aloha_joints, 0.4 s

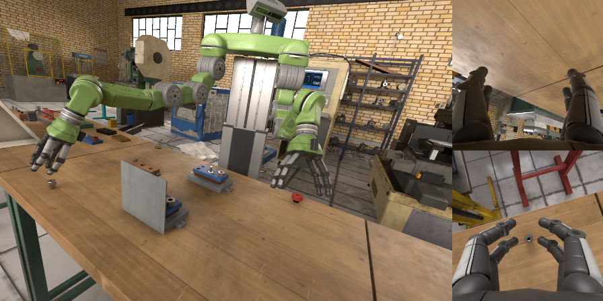R joints 18 40 34 22 151 79 -99, 749 -441 82, 43 -25 -87, -50 -87 0, 36, tips 18 -26 146, 18 26 147, -18 26 146, -18 -25 146. L joints 10 -14 70 67 39 -116 -35, 589 290 131, 46 9 -88, -41 90 -13, 126, tips 18 75 147, 18 -75 147, -18 -74 147, -18 74 146. Torso joints 721. Base. Camera 1145 196 375, -93 -22 -30, -27 95 13
[0.181, -0.239, 1.218, 1.162, 0.674, -2.023, -0.618, 1.00, 0.018, 0.075, 0.147, 0.018, -0.075, 0.147, -0.018, -0.074, 0.147, -0.018, 0.074, 0.146, 0.313, 0.697, 0.590, 0.390, 2.637, 1.376, -1.731, 0.29, 0.018, -0.026, 0.146, 0.018, 0.026, 0.147, -0.018, 0.026, 0.146, -0.018, -0.025, 0.146, 0.721, 0.000, 0.000, 0.000]

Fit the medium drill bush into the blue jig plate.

[0.182, -0.239, 1.218, 1.162, 0.674, -2.023, -0.618, 1.00, 0.018, 0.075, 0.147, 0.018, -0.074, 0.147, -0.018, -0.073, 0.147, -0.018, 0.074, 0.147, 0.312, 0.694, 0.582, 0.392, 2.640, 1.366, -1.726, 0.28, 0.018, -0.026, 0.146, 0.018, 0.026, 0.147, -0.018, 0.026, 0.146, -0.018, -0.025, 0.146, 0.720, 0.000, 0.000, 0.000]
